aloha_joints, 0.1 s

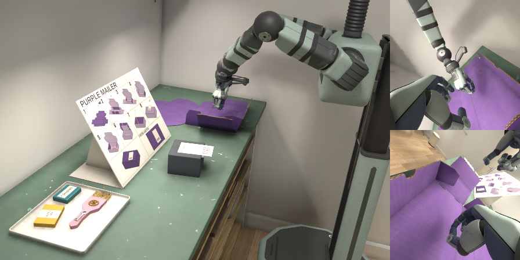R joints 108 -3 -23 81 -59 -8 -57, 525 -147 36, 0 0 -100, 27 96 0, 0, tips 14 35 89, 16 43 90, 5 37 55, -8 35 49. L joints 120 16 35 99 -11 -10 -74, 506 -32 157, 10 -22 -97, -22 95 -23, 25, tips 13 -13 91, 14 -65 92, 5 -37 62, -9 -34 56. Torso joints 740. Base. Camera 270 1548 699, 19 -89 -41, -97 -24 7
[2.095, 0.271, 0.603, 1.734, -0.192, -0.175, -1.284, 0.31, 0.013, -0.013, 0.091, 0.014, -0.065, 0.092, 0.005, -0.037, 0.062, -0.009, -0.034, 0.056, 1.878, -0.053, -0.397, 1.408, -1.033, -0.137, -0.992, 0.00, 0.014, 0.035, 0.089, 0.016, 0.043, 0.090, 0.005, 0.037, 0.055, -0.008, 0.035, 0.049, 0.740, 0.000, 0.000, 0.000]

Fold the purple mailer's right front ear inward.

[2.082, 0.173, 0.638, 1.717, -0.105, -0.199, -1.262, 0.24, 0.014, -0.017, 0.091, 0.014, -0.060, 0.092, 0.005, -0.037, 0.062, -0.009, -0.033, 0.055, 1.995, -0.040, -0.437, 1.586, -1.023, -0.073, -0.973, 0.34, 0.013, 0.011, 0.090, 0.013, 0.068, 0.091, 0.005, 0.037, 0.059, -0.008, 0.034, 0.055, 0.742, 0.000, 0.000, -0.001]
